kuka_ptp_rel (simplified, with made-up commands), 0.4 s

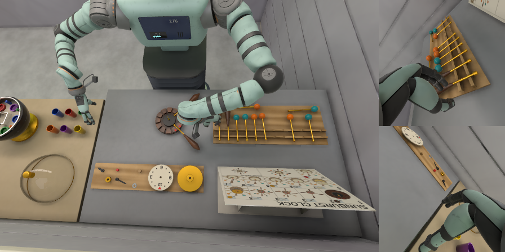R joints -10 61 13 135 72 -81 49, 380 -363 840, 0 0 -100, 99 11 0, 81, tips 13 -10 103, 18 89 104, 3 90 105. L joints 86 46 -89 106 139 -136 -118, 417 185 816, -1 -2 -100, 37 -93 1, 26, tips 12 -20 104, 20 -58 105, 5 -59 105. Torso joints 198. Base. Camera 731 146 1619, -35 -7 -93, -4 100 -6

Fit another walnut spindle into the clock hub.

R: PTP_REL {A1 0.07, A2 -0.01, A3 -0.06, A4 -0.13, A5 0.01, A6 0.04, A7 -0.09}
L: PTP_REL {A1 -7.00, A2 12.96, A3 1.34, A4 17.61, A5 -12.53, A6 -3.67, A7 -7.95}
L: GRIP(26.2)
